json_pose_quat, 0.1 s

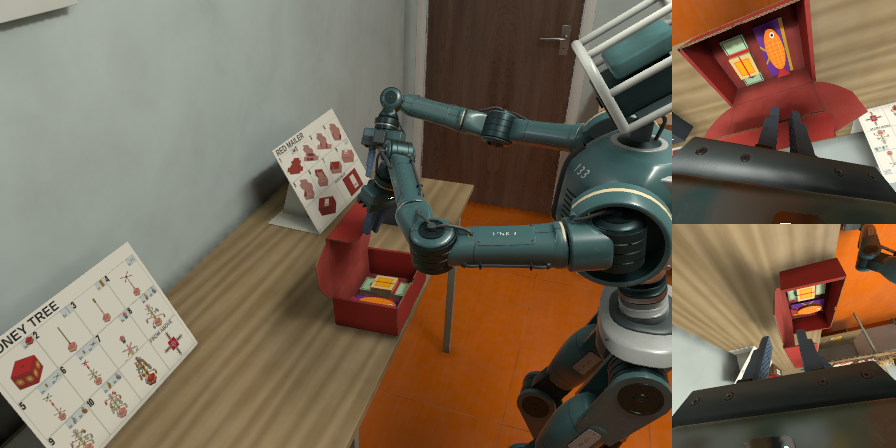R 635 -207 1053, 1 57 -82, -100 2 0, 36. L 564 40 1031, 30 0 -95, 48 86 15, 15. Base. Camera 137 1234 1763, 35 -80 -49, -92 -38 -3
{"right": {"position": [0.635, -0.207, 1.053], "rotation": [0.211, -0.668, 0.682, 0.208], "gripper": 0.036}, "left": {"position": [0.564, 0.040, 1.031], "rotation": [0.148, 0.260, 0.953, 0.041], "gripper": 0.015}, "base": [0.000, 0.000, 0.000]}

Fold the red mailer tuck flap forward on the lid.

{"left": {"position": [0.554, 0.045, 1.065], "rotation": [0.147, 0.260, 0.953, 0.040], "gripper": 0.016}}
